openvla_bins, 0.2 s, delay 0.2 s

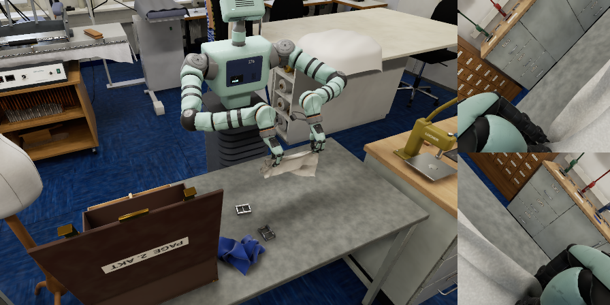R 183 44 1152, 0 77 63, 42 57 -70, 0, tips 13 29 105, 18 41 105, 4 40 106. L 357 -8 1214, -1 78 63, -42 -57 70, 0, tips 13 -30 104, 18 -41 105, 3 -41 106. Base. Camera 935, -2 -80 -61

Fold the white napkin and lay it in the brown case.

106 121 113 147 119 134 1 128 128 128 128 128 128 128 128 128 104 120 114 147 120 133 0 128 128 128 128 128 128 128 128 128 128 128 128
